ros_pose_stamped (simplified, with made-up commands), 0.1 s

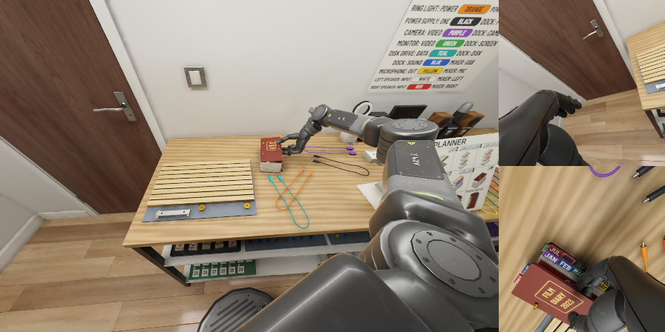R 534 -480 92, 51 79 -36, -22 -28 -93, 27, tips 15 26 125, 24 68 125, 6 68 124, -10 41 63, -22 40 58. L 271 340 477, 0 0 -100, -100 0 0, 96, tips 15 12 123, 21 -106 124, 4 -106 125, -13 -107 122, -28 -104 102. Base. Head -30 44. Camera 76 -41 580, 61 -36 -71, -50 -87 1
right_pose: {position: {x: 0.5336, y: -0.4805, z: 0.0920}, orientation: {x: -0.786, y: 0.244, z: -0.152, w: 0.547}}
right_gripper: {position: 0.0268}
right_thumb: {thumb_x: 0.0150, thumb_y: 0.0259, thumb_z: 0.1245}
right_index: {index_x: 0.0236, index_y: 0.0676, index_z: 0.1255}
right_middle: {middle_x: 0.0060, middle_y: 0.0678, middle_z: 0.1238}
right_ring: {ring_x: -0.0104, ring_y: 0.0411, ring_z: 0.0630}
right_little: {little_x: -0.0219, little_y: 0.0398, little_z: 0.0578}
left_pose: {position: {x: 0.2709, y: 0.3404, z: 0.4769}, orientation: {x: -0.707, y: 0.707, z: 0.001, w: 0.001}}
left_gripper: {position: 0.0960}
left_thumb: {thumb_x: 0.0150, thumb_y: 0.0120, thumb_z: 0.1231}
left_index: {index_x: 0.0211, index_y: -0.1057, index_z: 0.1242}
left_middle: {middle_x: 0.0040, middle_y: -0.1062, middle_z: 0.1253}
left_ring: {ring_x: -0.0126, ring_y: -0.1069, ring_z: 0.1215}
left_little: {little_x: -0.0282, little_y: -0.1044, little_z: 0.1022}
base: {forward: 0.0000, left: 0.0000, turn_left: 0.000}
head: {pan: -0.519, tilt: 0.766}

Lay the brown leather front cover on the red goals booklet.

right_pose: {position: {x: 0.5325, y: -0.4818, z: 0.0905}, orientation: {x: -0.786, y: 0.244, z: -0.151, w: 0.547}}
right_gripper: {position: 0.0293}
right_thumb: {thumb_x: 0.0151, thumb_y: 0.0255, thumb_z: 0.1242}
right_index: {index_x: 0.0235, index_y: 0.0677, index_z: 0.1255}
right_middle: {middle_x: 0.0061, middle_y: 0.0734, middle_z: 0.1252}
right_ring: {ring_x: -0.0104, ring_y: 0.0411, ring_z: 0.0641}
right_little: {little_x: -0.0214, little_y: 0.0396, little_z: 0.0587}
left_pose: {position: {x: 0.2712, y: 0.3402, z: 0.4769}, orientation: {x: -0.707, y: 0.707, z: 0.001, w: 0.001}}
base: {forward: -0.0001, left: -0.0002, turn_left: 0.000}
